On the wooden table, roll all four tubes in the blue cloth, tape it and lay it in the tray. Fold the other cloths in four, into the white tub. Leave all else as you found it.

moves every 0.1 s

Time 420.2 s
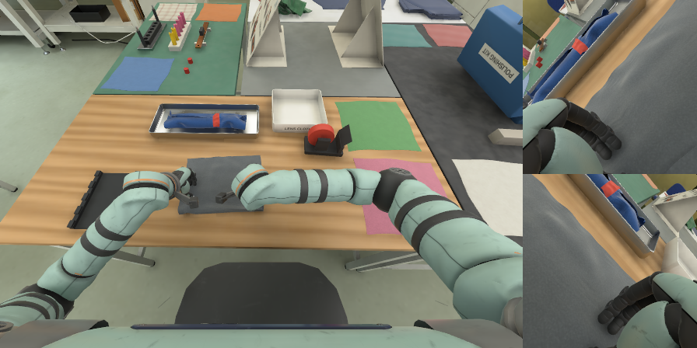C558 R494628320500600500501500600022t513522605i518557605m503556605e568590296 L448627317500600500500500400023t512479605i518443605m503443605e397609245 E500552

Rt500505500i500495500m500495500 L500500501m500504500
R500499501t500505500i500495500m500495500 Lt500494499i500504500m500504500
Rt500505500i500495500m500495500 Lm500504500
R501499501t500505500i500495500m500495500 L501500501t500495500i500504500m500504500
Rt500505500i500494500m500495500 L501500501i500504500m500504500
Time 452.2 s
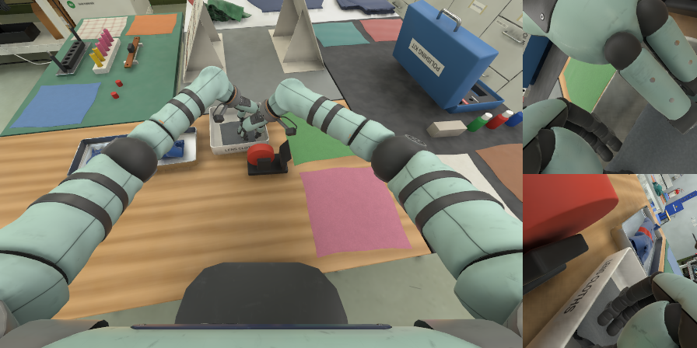C559 R492623362492597523401496483021t512522605i517556605m503556605e565575304 L489623381492597523402496483020t513477604i518444605m503444605e437575304 E500552

R502483494 L499483494
R504476493 L498475492
R506470492 L497471490
R510467491499500499500 L494469490499500499500
R512468491498500499500 L492471491498500499500
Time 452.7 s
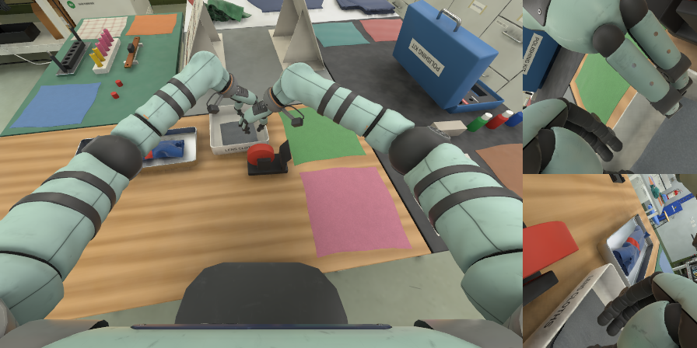C559 R495610359493597523401497483021t512522605i517556605m503556605e573569305 L488610378493597523402497483020t513477604i518444605m503444605e429573305 E500552

R511472492498500500500e513483502 L492474492498500500500
R509477494498500500500 L494478494498500500500
R508482495 L495483495
R506487496 L497488496499500500500
R503492497 L498492497
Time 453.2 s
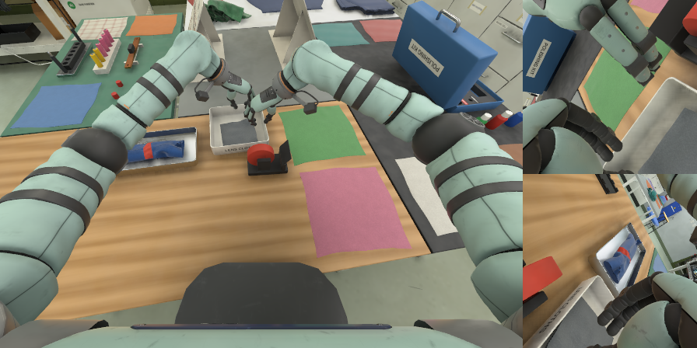C559 R499599356493598521401497484021t512522605i517556605m503556605e579562306 L484600375493598520402496483020t513477604i518444605m503444605e425570305 E500552

R501496498 L499495498
hold
hold
hold
R503497497499502500500t500498500i500503501m500503500 L499498496500498499500t500503500i500497500m500497500
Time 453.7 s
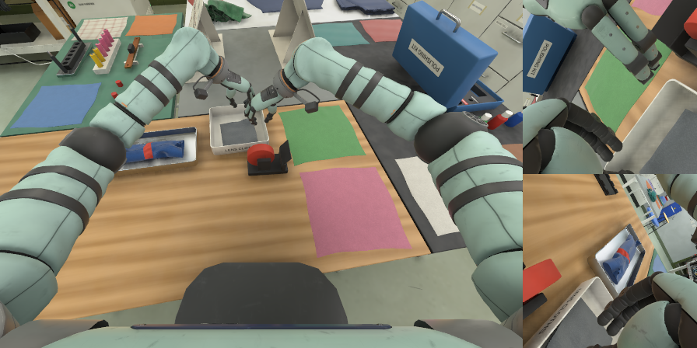C559 R500598356493598520401496484021t512522605i517556605m503556605e579562305 L484599375493598520402496482020t513477604i518444605m503444605e424569305 E500552

R506496496499504500500 L498496492499496499500
R510494493498508500500i500502500 L496493488499492499500m500498500
R515491490497512500500 L494491483498487499500
R520489489497515499500 L493490478497484498500
R522488488496517499500 L493488476497483497500
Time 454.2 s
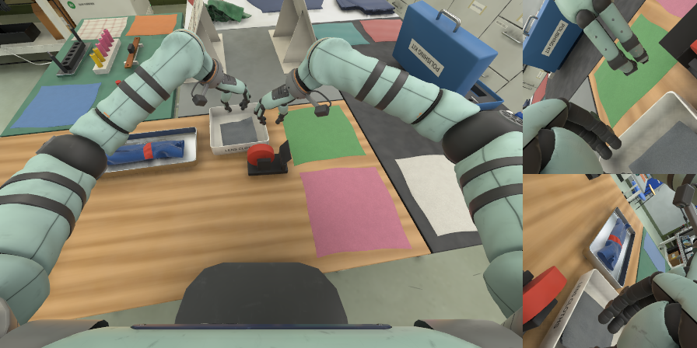C559 R508594352498599517400497506025t512521605i517558605m503559605e589559303 L481596366492599515408498461026t513480604i518441605m503441605e415571302 E500552

R522488488496518500500 L492488475497482497500
R522489488496518499500 L492489475497482497500
R522490487496518499500 L493491475496482497500
R520491487496518499500 L494491476496481498500
R516494487496517500500 L496493476497481498500
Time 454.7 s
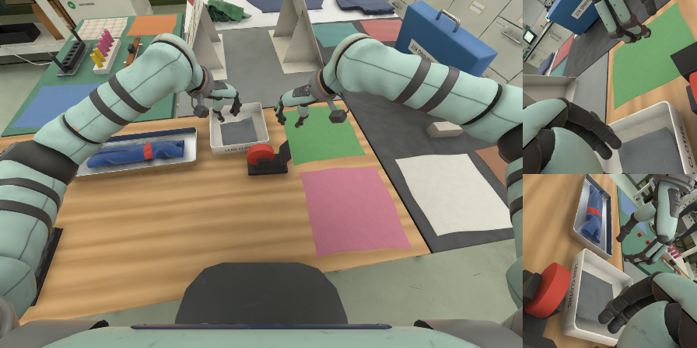C559 R520590345503600509408499540025t512521605i517558605m503559605e602552297 L477591353493599507427500431026t513480604i518441605m503441605e404569298 E500552

R513496488497516501500 L498495476498482497500
R511497488498515501500 L500497477498482497500
R509498488498514501500 L501499477498481498500
R507500488498514502500 L502500477498481498500
R506501488498514502500 L503500477499481498500
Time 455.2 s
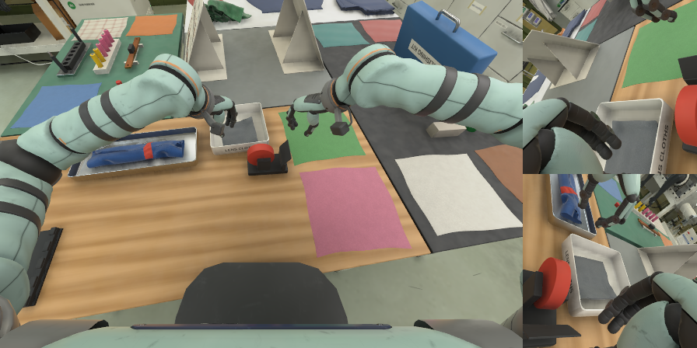C559 R525590339502600504423499564025t512521605i517558605m503559605e609548292 L477591341496600503456501410026t513480604i518441605m503441605e400567296 E500552

R506501489498514501500 L504501477499481498500
R505501489498514501500 L504501477498481498500
R504502490498514501500 L503502479498482498500
R504504490498514502500 L503504480499482498500
R504507489499515501500 L504507480499481499500
